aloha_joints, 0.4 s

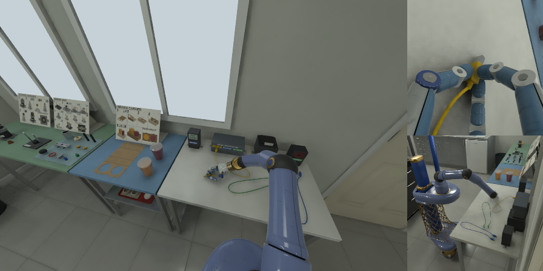R joints 9 69 22 78 -137 -53 110, 568 245 17, -13 80 -58, 81 42 40, 8, tips 0 -11 146, 10 6 143, -9 11 146. Torso joints 542. Base. Camera 24 168 779, 77 16 -62, 20 -98 0
[0.165, 1.203, 0.389, 1.359, -2.397, -0.930, 1.921, 0.06, 0.000, -0.011, 0.146, 0.010, 0.006, 0.143, -0.009, 0.011, 0.146, 0.542, 0.000, 0.000, 0.000]

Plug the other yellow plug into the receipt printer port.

[0.163, 1.203, 0.390, 1.359, -2.396, -0.927, 1.920, 0.00, 0.000, 0.005, 0.138, 0.009, 0.005, 0.142, 0.003, -0.006, 0.134, 0.542, 0.000, 0.000, 0.000]
